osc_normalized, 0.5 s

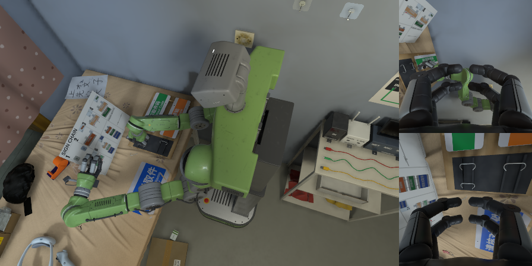R 564 21 146, 27 0 -96, -96 0 -27, 10, tips 18 -13 131, 18 13 131, -18 13 131, -18 -13 131. L 579 234 434, 19 -98 -7, -22 -11 97, 11, tips 18 13 130, 18 -13 131, -18 -13 131, -18 13 131. Base. Camera -38 409 1416, 20 -38 -90, -94 -32 -7

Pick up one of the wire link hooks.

[-0.093, -0.069, -0.035, -0.067, 0.041, 0.364, 0.84, 0.000, 0.000, 0.000, 0.000, 0.000, 0.000, 0.000, 0.000, 0.000, 0.000, 0.000, 0.000, 0.000, 0.000, 0.000, 0.000, 0.000, 0.000, 0.84, 0.000, 0.000, 0.000, 0.000, 0.000, 0.000, 0.000, 0.000, 0.000, 0.000, 0.000, 0.000, 0.000, 0.000, 0.000]
